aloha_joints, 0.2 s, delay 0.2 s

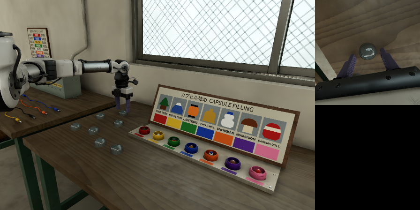R joints -55 86 92 66 -87 -86 -12, 835 245 36, 1 0 -100, 2 -100 0, 62. Torso joints 647. Base. Camera 137 -526 416, 75 58 -33, 62 -79 2
[-0.965, 1.507, 1.609, 1.144, -1.527, -1.501, -0.205, 0.57, 0.647, 0.000, 0.000, 0.000]

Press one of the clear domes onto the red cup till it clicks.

[-0.962, 1.475, 1.620, 1.137, -1.502, -1.477, -0.202, 0.57, 0.647, 0.000, 0.000, 0.000]
